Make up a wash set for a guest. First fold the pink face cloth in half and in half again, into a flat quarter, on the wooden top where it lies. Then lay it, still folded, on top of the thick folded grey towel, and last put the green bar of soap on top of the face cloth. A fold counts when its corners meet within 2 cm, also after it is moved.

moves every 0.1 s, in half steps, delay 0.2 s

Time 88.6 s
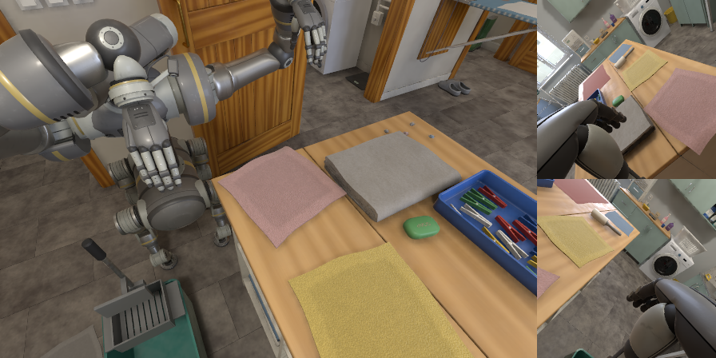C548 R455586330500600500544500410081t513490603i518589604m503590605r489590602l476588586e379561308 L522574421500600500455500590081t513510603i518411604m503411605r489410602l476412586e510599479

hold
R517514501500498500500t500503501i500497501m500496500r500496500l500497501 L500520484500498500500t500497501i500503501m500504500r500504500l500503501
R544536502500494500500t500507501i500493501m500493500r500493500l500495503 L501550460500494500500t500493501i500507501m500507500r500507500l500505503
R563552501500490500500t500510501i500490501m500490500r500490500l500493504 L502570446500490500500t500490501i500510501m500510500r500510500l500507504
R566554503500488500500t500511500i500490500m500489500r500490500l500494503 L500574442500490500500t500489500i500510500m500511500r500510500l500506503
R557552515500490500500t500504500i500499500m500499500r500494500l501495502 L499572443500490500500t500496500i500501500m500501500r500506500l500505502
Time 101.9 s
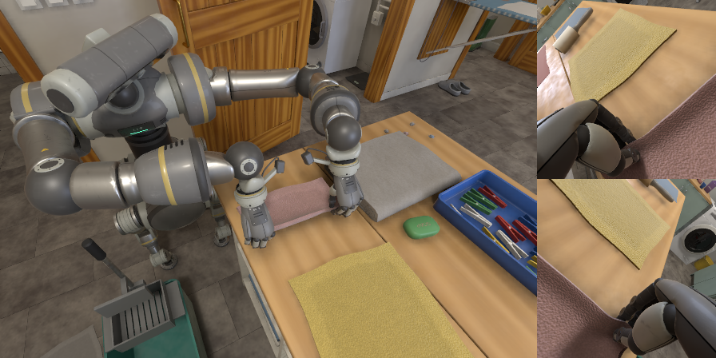C548 R496636323490597522537524410008t512530603i518550606m503551606r488553604l475553593e414586316 L541636342491597523463475589008t513470603i517450605m503450605r488448604l475448593e532599431

Rt500494500i500506499m500503499r501503499l501504499 Lt500506500i500495499m500494500r501497499
Ri500501500 Lt500501500i500499500m500499500l501499500
R500496500498500499500 L501492498498500499500t500500501m500499500r500498500l500499500
R504476495495500496500t500497500i500503500m500504500r500504500l500504500 L502466494491500495500t500504500i500496500m500496500r500495500l500495500
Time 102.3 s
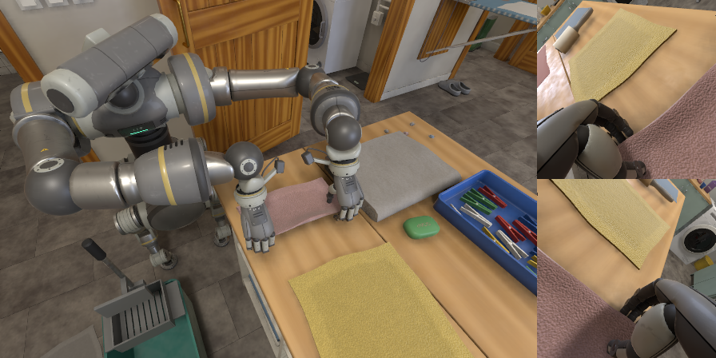C548 R496636323490597522537524410031t513517604i517562605m503561605r489561602l477562592e414586316 L541636342491597523463475590031t513483604i518439605m503439605r490439602l477438592e532599431

R505456491489500494500t500498500i500502500m500502500r500502500l500502500 L501440493482502494500t500502500i500498500m500498500r500497500l500497500
R501444496485500493500t500495500i500505500m500505500r500505500l500505500 L494432501479508494500t500505500i500495500m500496500r500495500l500495500
R495446503483498492500t500493500i500507500m500507500r500507500l501505500e491484498 L485440509482516494500t500502500i500499500m500499500r500499500l500499500
R483452505483498492500t500491500i500509500m500509500r500509500l501508500e480486490 L473462509487532497500t500504500i500496500m500496500r500496500l500496500
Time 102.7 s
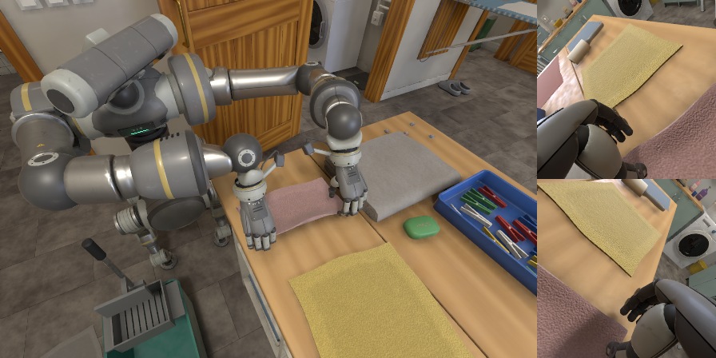C548 R497628322494599515537516409036t513515604i517564606m503564605r489564602l476566592e413581317 L541626341495599512464487592037t513485604i518436605m503436605r490435602l477434592e531597434

R469462504485496493500e470480484 L461484508493546499500t500507500i500493500m500493500r500494500l500495500
R453474499487492494500 L457496507496552502500t500510500i500490500m500490500r500490500l501493500
R440484496489490494500l500502500 L457498507496556502500t500511500i500489500m500489500r500489500l501492499
R434492494491490495500 L455500505496558502500t500511500i500489500m500489500r500489500l500492497
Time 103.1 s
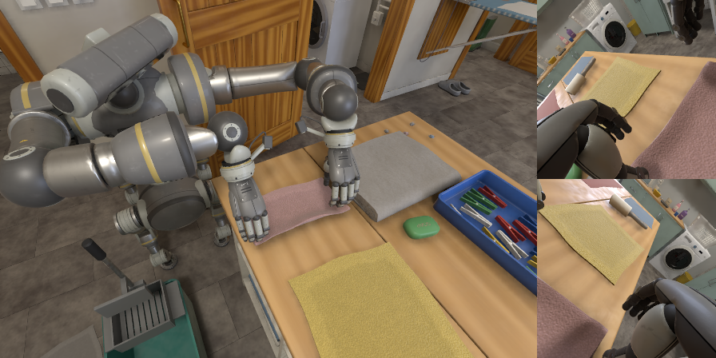C548 R491620322499600503541504409053t513506604i518572606m503572605r489573602l477574592e406577313 L534620342499600506494494600052t512493605i518428605m503428605r489428603l477427592e531596438

R435494492491488495500 L455502505499558502500t500511500i500491500m500489500r500490499l499490496
R435492492491488495500 L455502505499558502500t500510499i500491499m500490500r500490499l500492496e503508487
R432492492491490495500 L455500505497558500500l500494497
R434492494489490494500 L455502505497558500500l499495497
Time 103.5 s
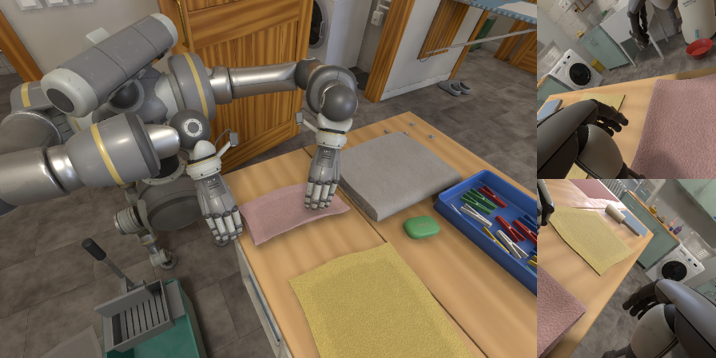C548 R476618320504600496549495413054t513506604i518573606m503573605r489573602l477575592e391575306 L524620343500600504537496593080t512507604i518415605m503414605r489414602l477418589e531597437

R434492494489488494500 L455500505498558503500
R432492492491488495500 L454500507498556503500l499496498
R435494492491488495500 L455500505497556500500
R435492492491488495500 L457502507497558500500e503506464
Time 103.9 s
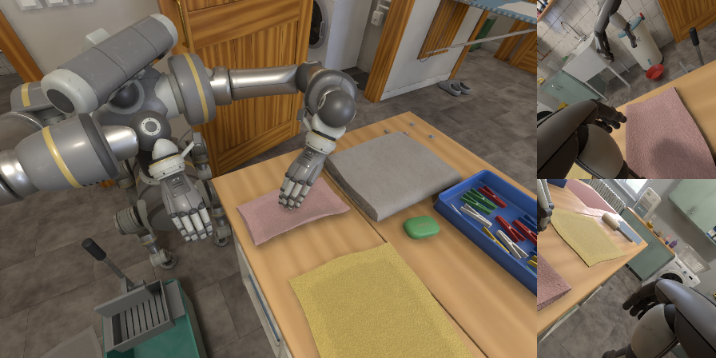C548 R461616318509599489556486418054t513506604i518573606m503573605r489573602l477575592e375574301 L514621344500600502573499568081t512510604i518412604m503411605r489411602l477415587e532597432

R439492493491490495500e429512493 L459502506499552502500e502508466
R464496497e457512494 L476502504499530502500
Re490508497 L494500501500510500500
hold
